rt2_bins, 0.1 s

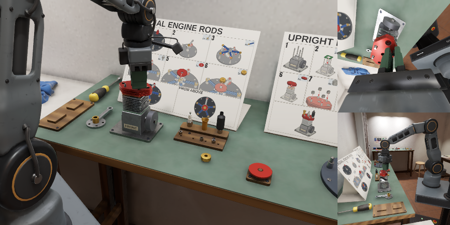R 431 160 162, 0 0 -100, -45 -89 0, 9. Base. Camera -5 -469 488, 57 66 -48, 76 -65 2

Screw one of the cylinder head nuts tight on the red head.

0 128 128 128 128 128 85 240 128 128 128
